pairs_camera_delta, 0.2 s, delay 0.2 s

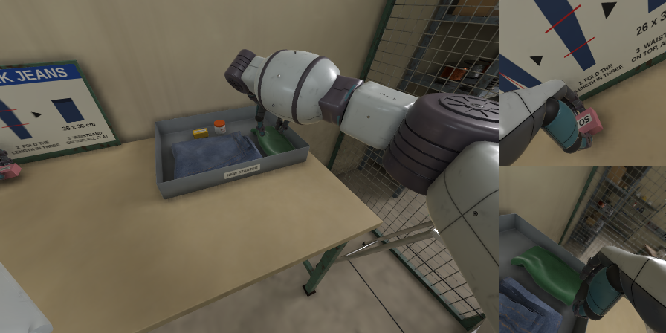R 80 -141 718, 1 74 67, 89 -31 33, 50, tips 21 23 153, 30 93 155, 6 94 155. L -913 13 699, -1 75 66, 49 58 -65, 43, tips 22 -25 153, 30 -88 154, 6 -89 154. Base. Head 29 41. Camera 1320, 0 -75 -66

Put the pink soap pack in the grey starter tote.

R: position x=+0 y=+0 z=-1 grip=+1 thumb thumb_x=+0 thumb_y=+0 thumb_z=+0 index index_x=+0 index_y=+0 index_z=+0 middle middle_x=+0 middle_y=+0 middle_z=+0 | L: position x=+46 y=-47 z=-20 rotation rx=+0.0 ry=+1.0 rz=+0.2 grip=-14 thumb thumb_x=+1 thumb_y=-14 thumb_z=-2 index index_x=+0 index_y=+9 index_z=-2 middle middle_x=+0 middle_y=+5 middle_z=-1 | base forward=+0 left=+0 turn_left=+0.0 | head pan=-0.1 tilt=+0.0
